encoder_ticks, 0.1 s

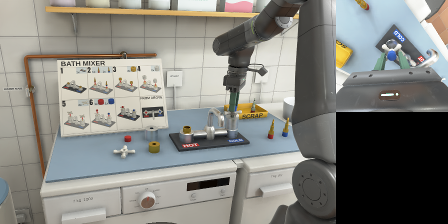R joints 34 28 83 0 69 -43, 422 -322 141, 0 0 -100, -17 99 0, 36. Torso joints 410. Base. Camera 71 589 471, 54 -76 -36, -81 -59 3
2433,2372,2990,2046,2831,1554,36,410,0,0,2048

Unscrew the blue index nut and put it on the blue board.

2434,2373,2988,2047,2833,1854,36,410,0,0,2048
